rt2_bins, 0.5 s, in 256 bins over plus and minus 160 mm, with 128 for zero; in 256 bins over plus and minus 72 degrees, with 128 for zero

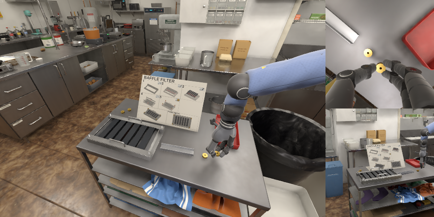R 535 -348 54, -2 2 -100, 25 -97 -2, 13, tips 0 -19 177, 15 17 178, -15 16 178. Head -9 35. Camera 141 -21 634, 80 -12 -58, -15 -99 0

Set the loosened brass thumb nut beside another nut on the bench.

0 127 126 105 128 127 127 255 128 128 128 128 128 128 128 128 128 128 128
